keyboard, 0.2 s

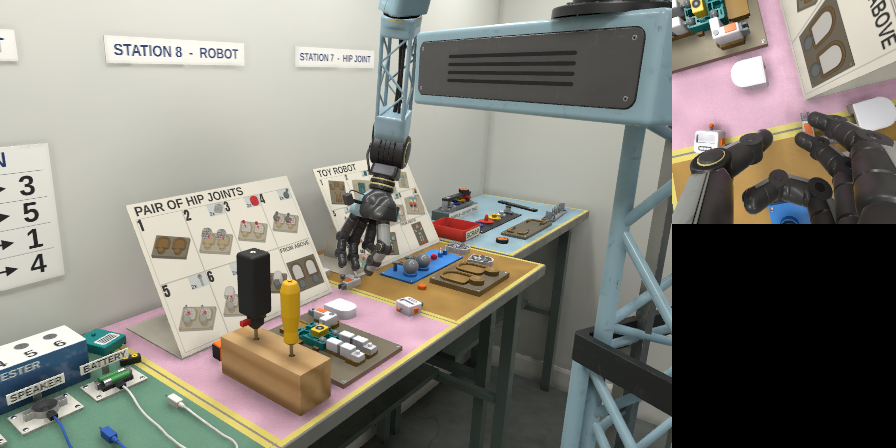R 69 437 1227, -23 94 -26, -55 10 83, 28, tips 0 -27 176, 30 39 178, 0 25 178, -30 -25 119. Camera 510, 0 27 96, 100 -1 0

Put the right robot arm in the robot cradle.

> a4 f2 w14 i1 q6 l2
